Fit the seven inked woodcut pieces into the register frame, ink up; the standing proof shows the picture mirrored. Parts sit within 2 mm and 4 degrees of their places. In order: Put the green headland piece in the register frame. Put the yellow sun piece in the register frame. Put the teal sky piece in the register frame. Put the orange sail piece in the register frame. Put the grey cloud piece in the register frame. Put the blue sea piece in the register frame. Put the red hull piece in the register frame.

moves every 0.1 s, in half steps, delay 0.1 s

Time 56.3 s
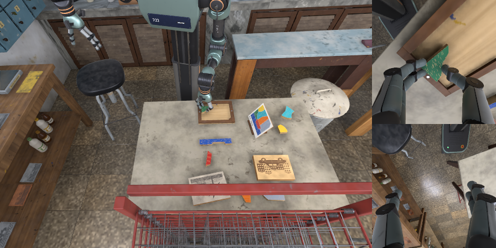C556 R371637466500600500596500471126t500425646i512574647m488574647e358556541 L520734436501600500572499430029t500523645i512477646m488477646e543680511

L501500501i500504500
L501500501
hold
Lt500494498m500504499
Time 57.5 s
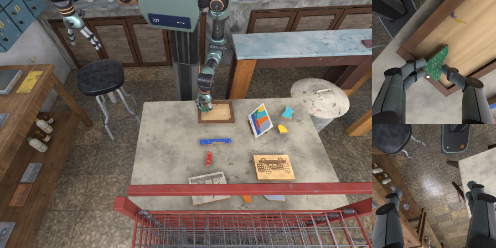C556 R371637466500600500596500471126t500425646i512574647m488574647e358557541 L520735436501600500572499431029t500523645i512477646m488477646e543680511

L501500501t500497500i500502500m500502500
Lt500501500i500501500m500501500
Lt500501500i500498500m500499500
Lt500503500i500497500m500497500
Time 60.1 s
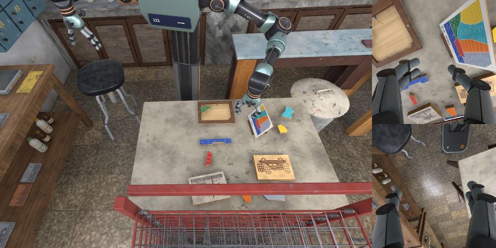C556 R371636466500600500596500471126t500425646i512574647m488574647e358557542 L576706402500600502590501457056t500537646i512464647m488464646e609630471

L610472476503482503500
L612476478503482503500
L613482479501482501500
L616492485501478501500
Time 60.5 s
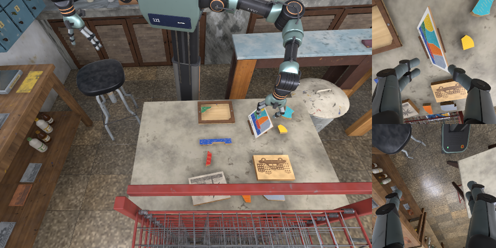C556 R371636466500600500596500471126t500425646i512574647m488574647e358557542 L600700395497600505595504469056t500537646i512464647m488464646e611615467

L614510492503476500500
L605534497501474499500
L582560505500474497500
L556586512497472494500
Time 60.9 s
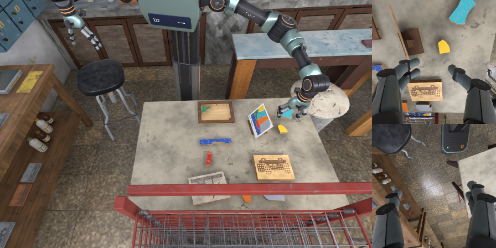C556 R371636466500600500596500471126t500425646i512574647m488574647e358557542 L625702391494600505599506487056t500537646i512464647m488464646e606629464

L527596516495476491500
L503588516493482490500
L494568514495488491500
L490546509496492496500
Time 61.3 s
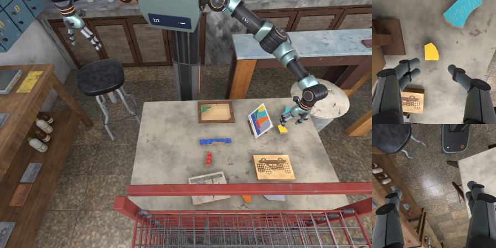C556 R371636466500600500596500471126t500425646i512574647m488574647e358557542 L633721394497600502600502504056t500537646i512464647m488464646e600640461

L493524507497496497500
hold
hold
hold
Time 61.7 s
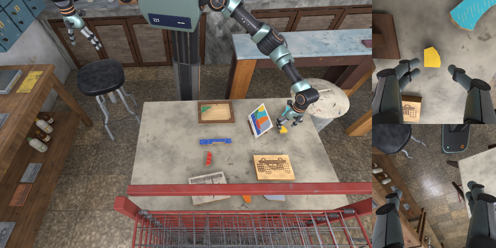C556 R371636466500600500596500471126t500425646i512574647m488574647e358557542 L631728395500600500600500508056t500537646i512464647m488464646e599643463

hold
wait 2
L497496503
hold
hold
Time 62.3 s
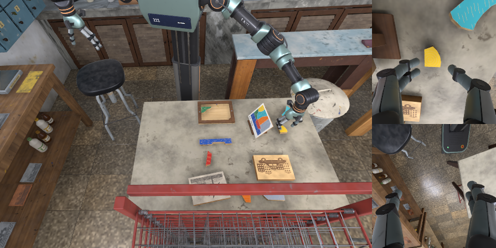C556 R371636466500600500596500471126t500425646i512574647m488574647e358557542 L631728395500600500600500508056t500537646i512464647m488464646e599643463

hold
L499506501
L497516500500498500500t500497500i500503500m500503500
L494524500t500496499
L494528500t500498500
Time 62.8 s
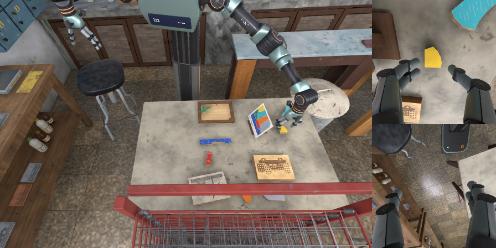C556 R371636466500600500596500471126t500425646i512574647m488574647e358557542 L631730394500600500600500508055t500536646i512465647m488465646e598644462

L499524501t500496500i500503500m500502500
L499520501t500500501i500501500m500501500
L500514503t500501500
L500508503
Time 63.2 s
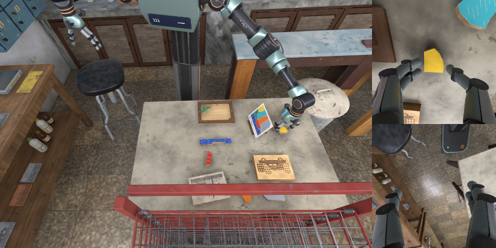C556 R371636466500600500596500471126t500425646i512574647m488574647e358557542 L630735394500600500600500508048t500533646i512468647m488467646e594647458

hold
hold
L499498501
Lt500495500i500505500m500505500
hold
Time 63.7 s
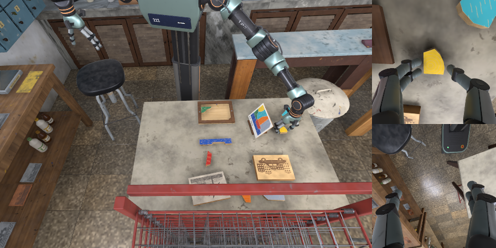C556 R371636466500600500596500471126t500425646i512574647m488574647e358557542 L630737394500600500600500508050t500534646i512468647m488468647e593647457

Lt500494500i500505500m500505500
Lt500494500i500505500m500505500
Lt500498500i500502500m500501500
Lt500495498i500504499m500503499
Lt500492497i500506498m500505498
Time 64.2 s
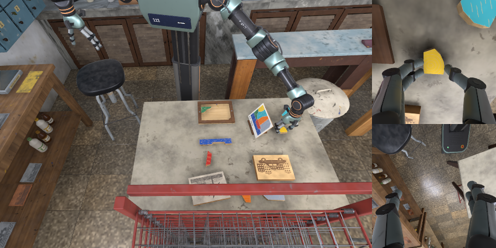C556 R371636466500600500596500471126t500425646i512574647m488574647e358557542 L630737394500600500600500508040t500529646i512473647m488472647e593647457

L500498503
Lt500492498i500507498m500506499
hold
hold
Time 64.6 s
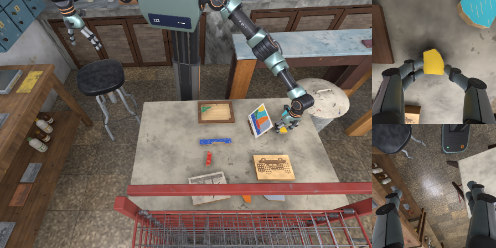C556 R371636466500600500596500471126t500425646i512574647m488574647e358557542 L630737394500600500600500508038t500528645i512473647m488473646e593647457

L500486503
L500470503
L501450504
L498434504501500501500
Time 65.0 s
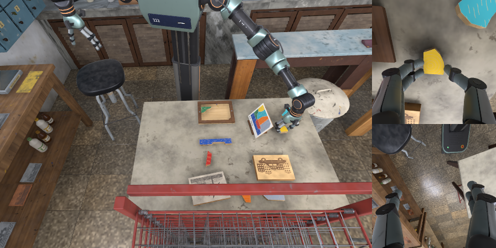C556 R371636466500600500596500471126t500425646i512574647m488574647e358557542 L631734394500600500600500508038t500528645i512473646m488473646e595646459

L494414503504500504500
L487400504505502506500
L470396503507502507500
L450398502509502508500
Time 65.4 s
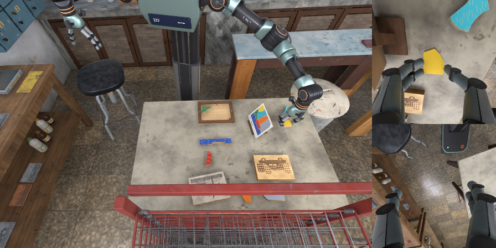C556 R371636466500600500596500471126t500425646i512574647m488574647e358557542 L629717394498600502600502508038t500528645i512473646m488473646e604636465

L426412504509502508500
L406432506509502508500
L392456508508504506500
L388476509507504505500
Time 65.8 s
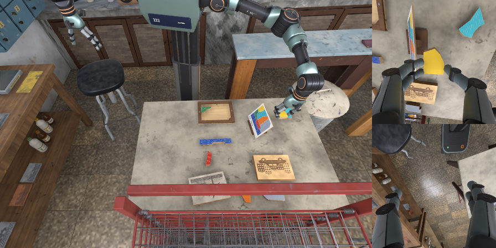C556 R371636466500600500596500471126t500425646i512574647m488574647e358557541 L614699395494599509600505506038t500528645i512473646m488473646e610620466

L383494511505502503500
L380508513504502502500
L383518516504502499500
L384524518503502497500
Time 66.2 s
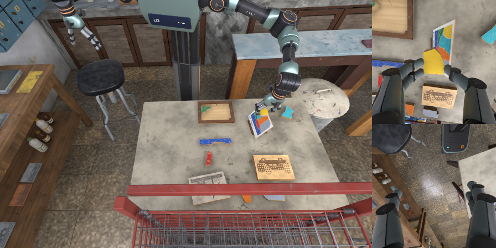C556 R371636466500600500596500471126t500425646i512574647m488574647e358557542 L590697397493599513600506504038t500528645i512473646m488473646e609626467

L390530518500502497500
L388538522497502497500
L395540527497502497500
L395544530496502496500
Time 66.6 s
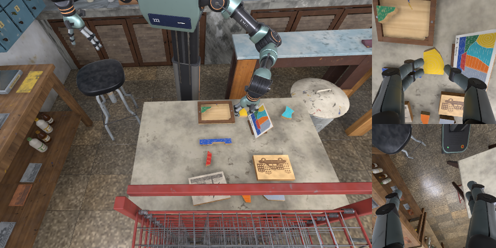C556 R371636466500600500596500471126t500425646i512574647m488574647e358557542 L566704402496599514600504503038t500528645i512473646m488473646e597649468

L396546534495502494500
L400548538493502495500
L404552543490502498500
L410554546489502499500
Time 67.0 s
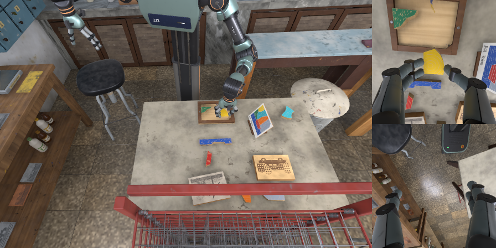C556 R371636466500600500596500471126t500425646i512574647m488574647e358557542 L543715409499599510600500501038t500528645i512473646m488473646e575670474

L422548545489502499500
L438538542490502498500
L460528530492500500500
L479516519494500500500
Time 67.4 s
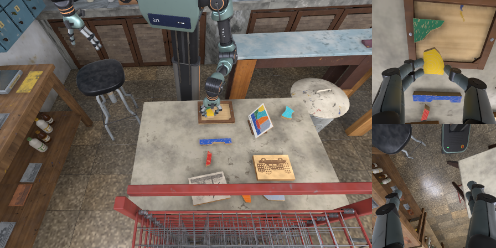C556 R371637466500600500596500471126t500425646i512574647m488574647e358557542 L526725418500600502600500500038t500528645i512473646m488473646e554681490

L492508509
hold
hold
hold
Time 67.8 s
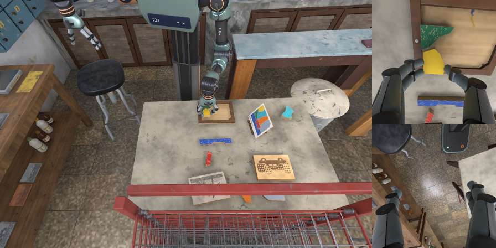C556 R371637466500600500596500471126t500425646i512574647m488574647e358557541 L523728421501600500600499500038t500528645i512473646m488473646e549682495

hold
hold
hold
L503500500
hold
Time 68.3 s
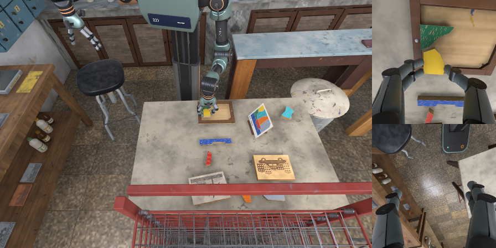C556 R371637466500600500596500471126t500425646i512574647m488574647e358557542 L523728421500600500600500500038t500528645i512473646m488473646e550682494

hold
hold
L500504500500500503500
L497508500
L499508501500500503500
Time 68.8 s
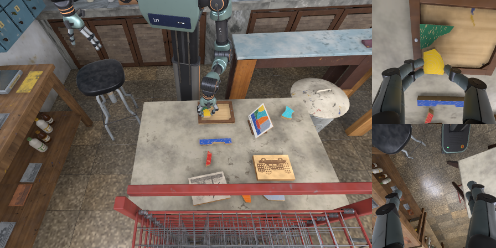C556 R371637466500600500596500471126t500425646i512574647m488574647e358557542 L523728420500600500600500500038t500528645i512473646m488473646e550682494

L501506501
L501510501
L499514501
L499516501
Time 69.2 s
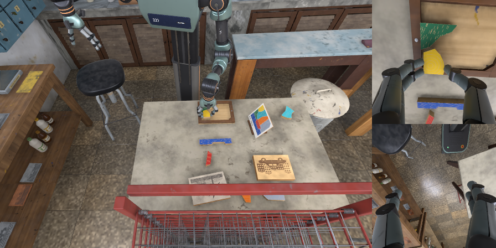C556 R371637466500600500596500471126t500425646i512574647m488574647e358557542 L523730420499600500600501500038t500528645i512473646m488473646e550682494

L496516501
L494514500
L493508498
L494504500
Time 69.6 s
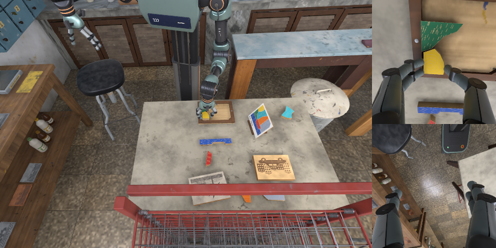C556 R371637466500600500596500471126t500425646i512574647m488574647e358557542 L521734420499600500600501500038t500528645i512473646m488473646e548682495

L496502501
hold
L501498501
hold
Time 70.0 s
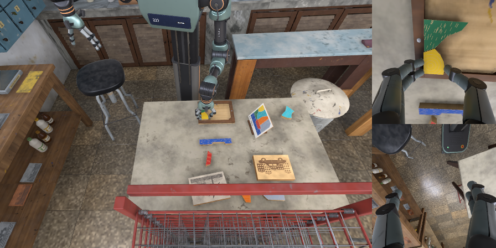C556 R371637466500600500596500471126t500425646i512574647m488574647e358557542 L520735420499600500600501500038t500528645i512473646m488473646e546682495

hold
Lt500496499i500503499m500503499
Lt500501500i500501500m500501500
Lt500501500i500498500m500498500
Lt500502500i500497500m500497500
Lt500502500i500497500m500497500
hold
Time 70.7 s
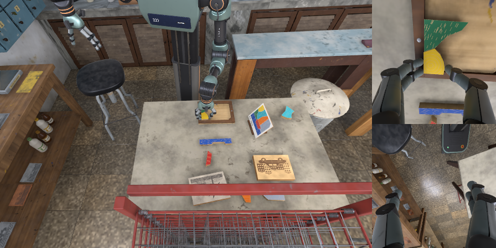C556 R371637466500600500596500471126t500425646i512574647m488574647e358557542 L520735420499600500600501500043t500530645i512471647m488471646e546682495

Li500498500
Lt500501500m500499500
L503494500
L501484501
L501476501
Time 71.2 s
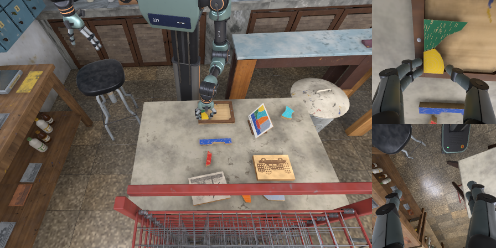C556 R371637466500600500596500471126t500425646i512574647m488574647e358557542 L520734420499600500600501500046t500532645i512469647m488469646e546682495

L501474501
L501474501t500509500i500492500m500491500
L501480501t500517500i500483500m500483500
L503488500t500524500i500476500m500476500
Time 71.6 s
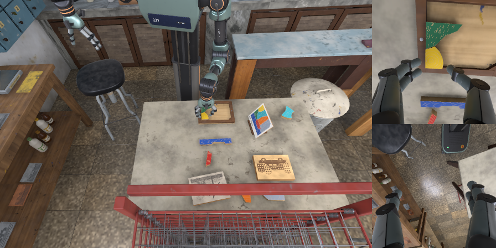C556 R371637466500600500596500471126t500425646i512574647m488574647e358557542 L520729420499600500600501500055t500537645i512465647m488465647e547682494

Li500482500
hold
Lt500503500
hold
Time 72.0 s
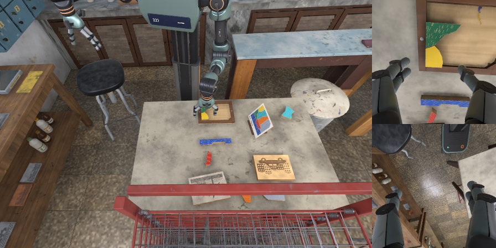C556 R371637466500600500596500471126t500425646i512574647m488574647e358557542 L520728419499600500600501500096t500557645i512444647m488444647e547682494

hold
B499500505
B496501519
L503498503 B493502536
B490502550
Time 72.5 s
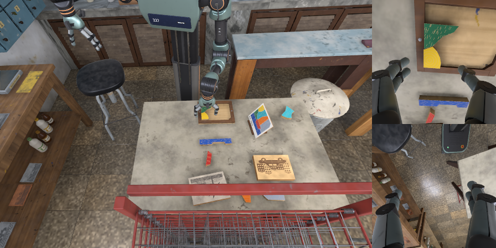C556 R372637464500600500596500473126t500425646i512574647m488574647e358557539 L523728421499600500600501502097t500558646i512444647m488444647e548682496

B488502555
B489502552
B492502542
B496501522
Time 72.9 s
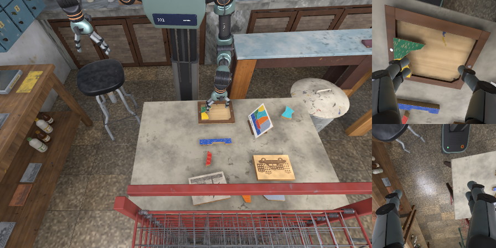C556 R386636452500600500599500488126t500425646i512574647m488574647e360557524 L541728433499600500598501518097t500558646i512444647m488444647e554682510

hold
hold
hold
hold
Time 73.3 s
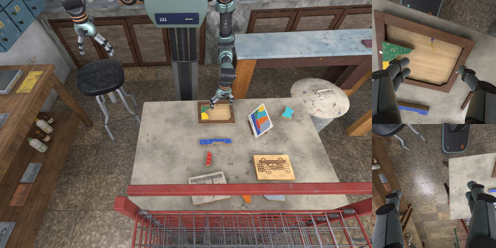C556 R389637449500600500600500492126t500425646i512574647m488574647e361556520 L545728436499600500598501521097t500558646i512444647m488444647e555682514

hold
hold
hold
hold
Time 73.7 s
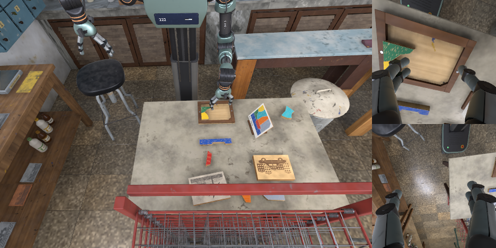C556 R389636449500600500600500492126t500425646i512574647m488574647e360557520 L545728436499600500598501521097t500558646i512444647m488444647e555682514

hold
L506492495500492500500
L512484487500480500500
L524472476503462500500
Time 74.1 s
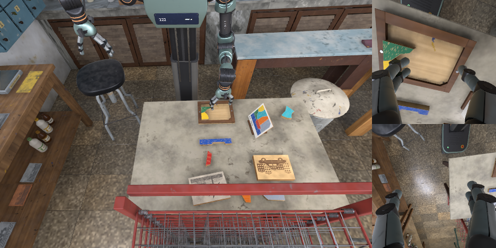C556 R389637449500600500600500492126t500425646i512574647m488574647e361557520 L546727435499600500597501523097t500558646i512444647m488444647e556682513

L539460465506446500500
L555450459504432499500
L567446458504422499500
L578448465504418499500
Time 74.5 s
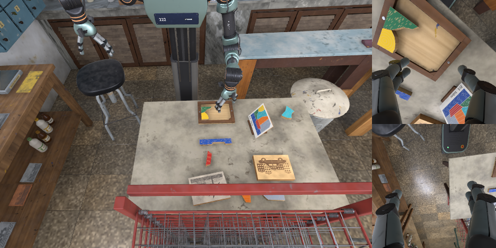C556 R389637449500600500600500492126t500425646i512574647m488574647e361557520 L553719428499600502581500558097t500558646i512444647m488444647e565680503

L587448471504416499500
L596450478506414500500
L601456484507414499500
L607462487506412497500
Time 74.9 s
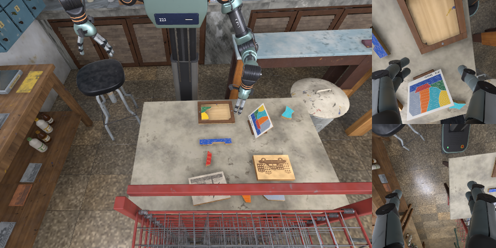C556 R389637449500600500600500492126t500425646i512574647m488574647e360557520 L574707420498600505524495597097t500558646i512444647m488444647e591666492

L609468493504412496500
L612474499504412496500
L613482503504412496500
L614492508504410496500
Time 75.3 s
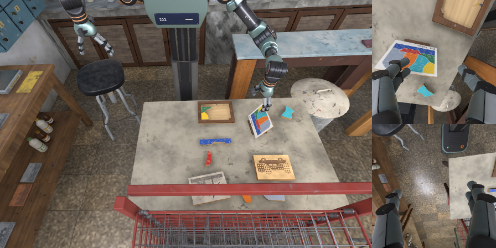C556 R390636449500600500600500492126t500425646i512574647m488574647e360557520 L594702418496600507468492594097t500558646i512444647m488444647e604654492

L608500513503412495500
L604510517503410495500
L600522518502412493500
L591534521500414492500
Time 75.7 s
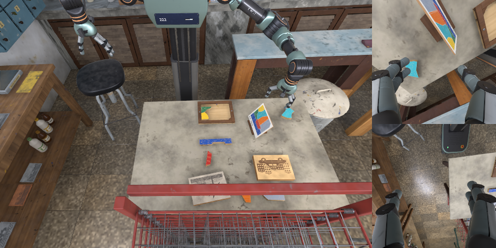C556 R390636449500600500600500492126t500425646i512574647m488574647e360557520 L619702419494600507416491553097t500558646i512444647m488444647e613642494

L584544522500412492500
L574558522499412493500
L561570523498414491500
L546570521496426490500
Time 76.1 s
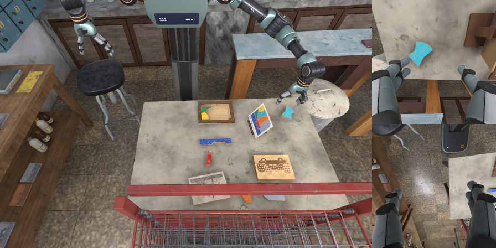C556 R390636449500600500600500492126t500425646i512574647m488574647e360557520 L637712423495600504401495490097t500558646i512444647m488444647e614641494

L530566519498438491500
L516548512497456494500
L507530507497474494500
L501514504
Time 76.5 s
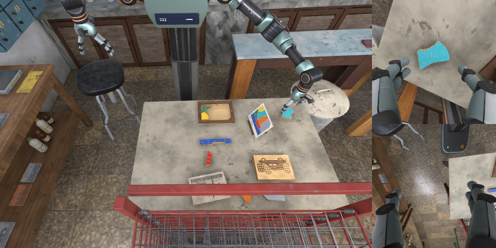C556 R390636449500600500600500492126t500425646i512574647m488574647e360557520 L645726426498600501416499446097t500558646i512444647m488444647e611646493

L498502504499498499500
hold
hold
hold
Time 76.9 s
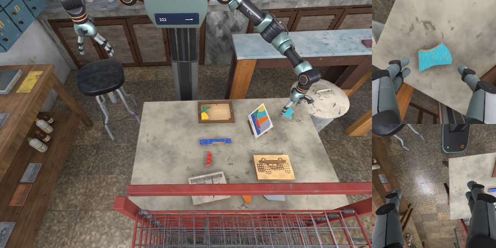C556 R390636449500600500600500492126t500425646i512574647m488574647e361557520 L645728426500600500419500442097t500558646i512444647m488444647e610647494

hold
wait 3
L496506501
L494514500500498500500t500496500i500504500m500504500
L494522500t500494500i500502500m500503500
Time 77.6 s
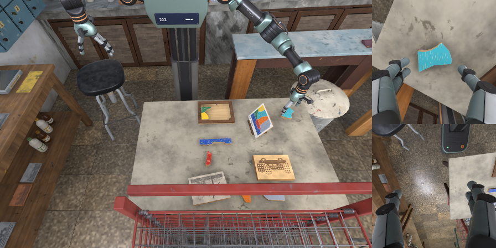C556 R390636449500600500600500492126t500425646i512574647m488574647e361557520 L645729426500600500419500442097t500557646i512444647m488444647e610647494

L496526501t500491500i500504500m500505500
L497526503t500501500i500501500m500501500
L499520501t500499500i500503500m500503500
L499514501t500502500i500501500m500501500
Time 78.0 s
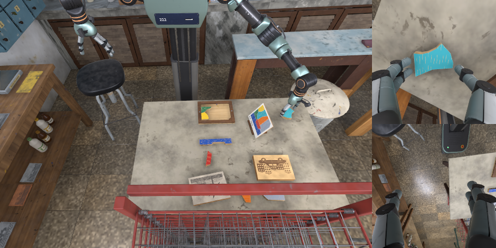C556 R390636449500600500600500492126t500425646i512574647m488574647e361557520 L644735426500600500419500441088t500552646i512447647m488448646e607650491

L500508503t500499500i500503500m500503500
Lt500501500i500500499m500499500
Li500499500m500499500
Lt500497500i500504500m500505500
Lt500495500i500506500
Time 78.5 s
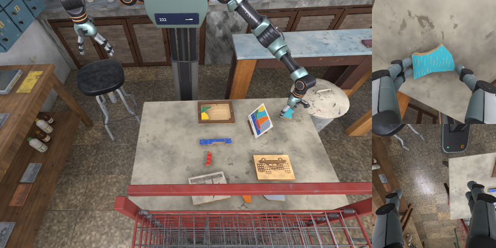C556 R390636449500600500600500492126t500425646i512574647m488574647e360557520 L644737426500600500419500441087t500553646i512449646m488449646e606651490

Li500505500m500505500
Lt500501500i500501500m500501500
Lt500497500i500503500m500503500
Lt500493500i500505500m500506500
Lt500492500i500506500
Lt500491500i500507500m500507500
hold
Lm500507500
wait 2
L500486503
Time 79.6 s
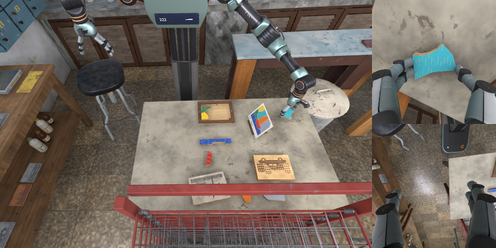C556 R390636449500600500600500492126t500425646i512574647m488574647e361557520 L644737426500600500419500441079t500549646i512453646m488453646e606651490

L500472503
L494454505501504501500
L487438509501510504500
L475422514504522507500
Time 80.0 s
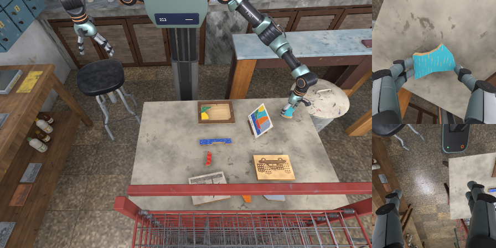C556 R390636448500600500600500492126t500425646i512574647m488574647e361557520 L644731426500600501419500442079t500550646i512453646m488454646e608649493

L459408520507534510500
L441404521507546510500
L428408519505552512500
L426430513502550509500
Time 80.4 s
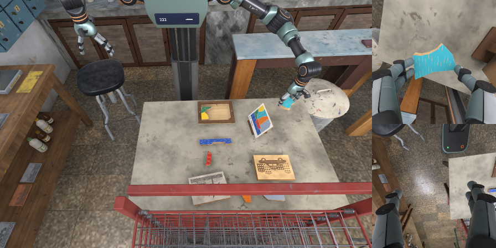C556 R390636449500600500600500492126t500425646i512574647m488574647e361557520 L636713430495600505407497463079t500549646i512453646m488454646e618635501

L433450506500544506500
L438456502498540504500
L426462499497546503500e512396471
L408472496496556501500e504450486
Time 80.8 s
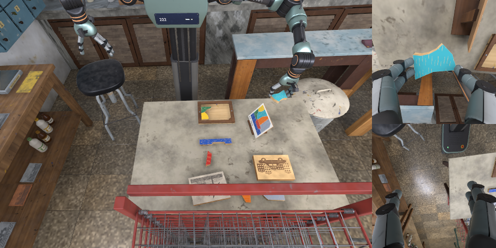C556 R390636449500600500600500492126t500425646i512574647m488574647e361557520 L621701431494600508400494496079t500550646i512453646m488454646e624614501

L402480496493558501500e495554515
L413490492492550500500e483624529
L423500491492544497500
L425508492492542497500
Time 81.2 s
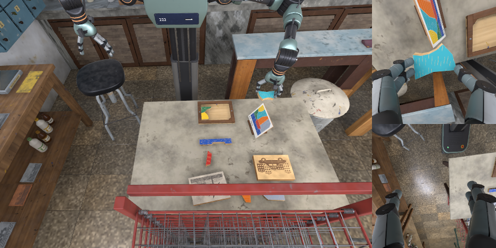C556 R389636448500600500600500492126t500425646i512574647m488574647e361557520 L602698430497600505407495536079t500550646i512453646m488454646e623620502

L417516488492546497500
L407524484490550495500
L400530485490552495500
L401536489493552495500
